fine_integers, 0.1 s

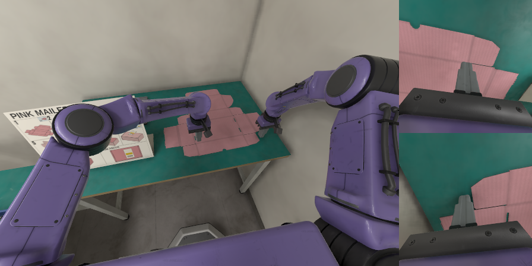R 533 -407 822, -1 0 -100, -7 100 0, 0. L 525 -72 871, 0 0 -100, -7 100 0, 0. Base. Head -9 52. Camera 125 -12 1422, 61 -10 -78, -16 -99 0
53304,-40747,82151,1046,-31345,-35,0,52544,-7236,87123,1070,-31353,-73,0,0,0,0,-1603,9024

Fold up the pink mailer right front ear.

53313,-40775,81147,1041,-31362,-44,22,51713,-10558,83905,1069,-31407,-13,23,-14,0,-2,-1599,9023
